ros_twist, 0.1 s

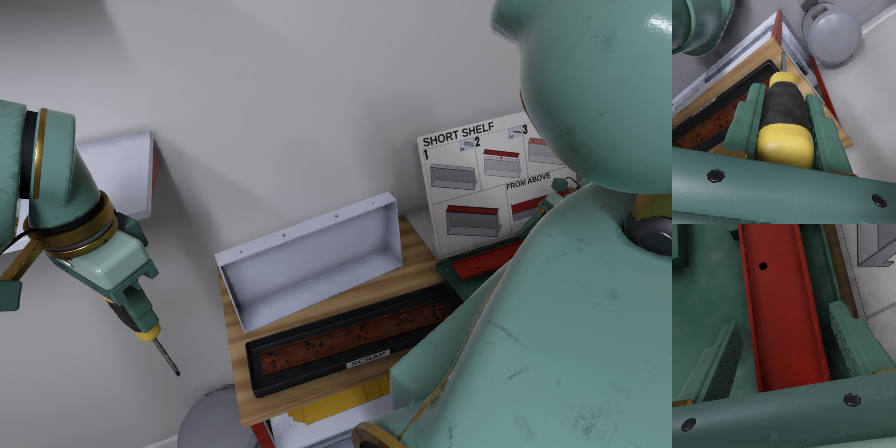R 272 -516 883, 26 67 -70, 94 -35 1, 68. L 396 265 1213, 0 0 -100, 95 32 0, 29. Base. Camera 25 242 1568, 61 -45 -66, -64 -77 -7

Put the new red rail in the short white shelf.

right_twist: {linear: {x: -0.004, y: -0.001, z: -0.003}, angular: {x: 0.00, y: 0.00, z: 0.00}}
right_gripper: {position: 0.028}
left_twist: {linear: {x: 0.000, y: 0.000, z: 0.000}, angular: {x: 0.00, y: 0.00, z: 0.00}}
left_gripper: {position: 0.000}
cmd_vel: {linear: {x: 0.000, y: 0.000}, angular: {z: 0.00}}
